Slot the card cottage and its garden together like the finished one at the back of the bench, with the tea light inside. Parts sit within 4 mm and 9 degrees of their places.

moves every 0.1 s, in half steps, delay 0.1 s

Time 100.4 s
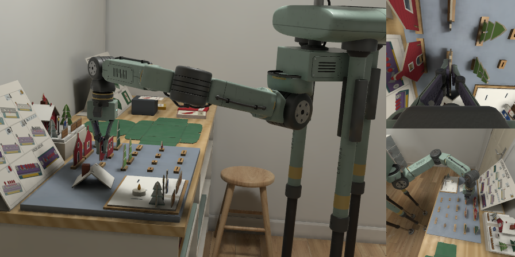C512 R435606649500600501600500501003e502547589

R532478435500462497500e544476459
R533486437501460496500e546484458
R532488435500460494500e544488462
R532488432500460494500e547488462
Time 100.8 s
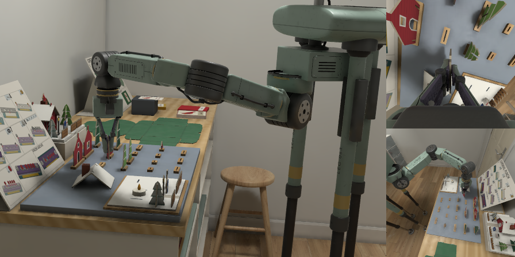C512 R442601635502600501596498529003e511542580

R533490434501460496500e548490464
R532490438503462497500e550490465
R532492435501460496500e553488468
R532492435501462496500
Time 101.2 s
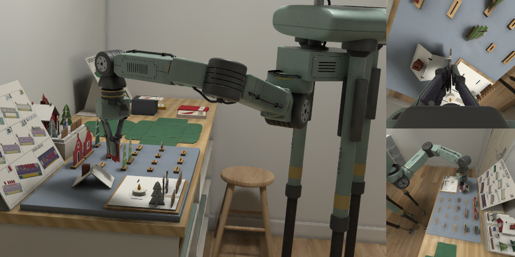C512 R449599621504600503584495555003e522540572

R532492432501460496500
R532492435501460499500
R532494435501460499500e555490476
R532496435503460497500e555488479
